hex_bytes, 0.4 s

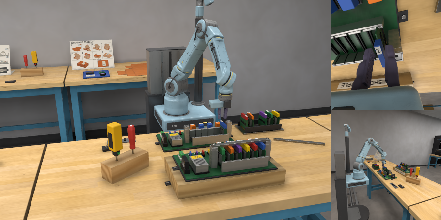R 282 572 1513, -1 100 1, 98 0 22, 20. Base. Camera 686, -1 33 94, 100 2 0

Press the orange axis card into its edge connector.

AB4AAF7CF7FA8C181BB95800800800
